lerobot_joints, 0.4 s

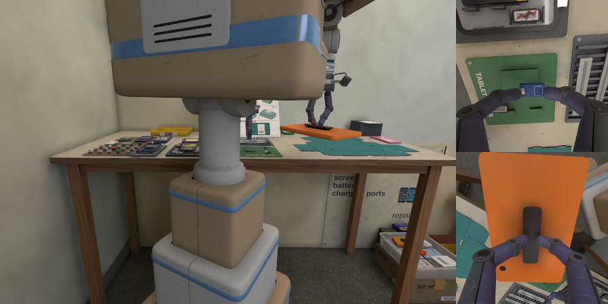R joints 112 19 -116 117 -64 9 36, 333 -166 939, 0 0 -100, -87 50 0, 10, tips 0 -13 144, 0 14 145. L joints 89 5 -109 82 -71 0 16, 395 105 847, 1 0 -100, 87 49 1, 28, tips 0 23 130, 0 -22 131. Torso joints 524. Base. Camera -453 -287 1029, 84 48 -25, 50 -87 1
{"right_j1.pos": 111.6, "right_j2.pos": 18.6, "right_j3.pos": -116.1, "right_j4.pos": 117.1, "right_j5.pos": -64.2, "right_j6.pos": 8.6, "right_j7.pos": 36.0, "right_grip.pos": 8, "right_thumb_x.pos": 0.0, "right_thumb_y.pos": -12.7, "right_thumb_z.pos": 143.6, "right_index_x.pos": 0.0, "right_index_y.pos": 13.8, "right_index_z.pos": 144.9, "left_j1.pos": 89.2, "left_j2.pos": 5.5, "left_j3.pos": -109.0, "left_j4.pos": 81.7, "left_j5.pos": -70.6, "left_j6.pos": 0.5, "left_j7.pos": 15.8, "left_grip.pos": 22, "left_thumb_x.pos": 0.0, "left_thumb_y.pos": 22.6, "left_thumb_z.pos": 130.1, "left_index_x.pos": 0.0, "left_index_y.pos": -21.5, "left_index_z.pos": 130.6, "t1.pos": 523.9, "forward.pos": 0.0, "left.pos": 0.0, "turn_left.pos": 0.0}

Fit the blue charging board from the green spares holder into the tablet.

{"right_j1.pos": 111.6, "right_j2.pos": 18.6, "right_j3.pos": -116.1, "right_j4.pos": 117.0, "right_j5.pos": -64.2, "right_j6.pos": 8.6, "right_j7.pos": 36.0, "right_grip.pos": 0, "right_thumb_x.pos": 0.0, "right_thumb_y.pos": 22.9, "right_thumb_z.pos": 118.8, "right_index_x.pos": 0.0, "right_index_y.pos": -34.8, "right_index_z.pos": 103.2, "left_j1.pos": 90.7, "left_j2.pos": 19.1, "left_j3.pos": -110.9, "left_j4.pos": 109.4, "left_j5.pos": -69.9, "left_j6.pos": -7.1, "left_j7.pos": 28.9, "left_grip.pos": 10, "left_thumb_x.pos": 0.0, "left_thumb_y.pos": 15.3, "left_thumb_z.pos": 126.1, "left_index_x.pos": 0.0, "left_index_y.pos": -9.9, "left_index_z.pos": 125.1, "t1.pos": 524.2, "forward.pos": 0.0, "left.pos": 0.0, "turn_left.pos": 0.0}
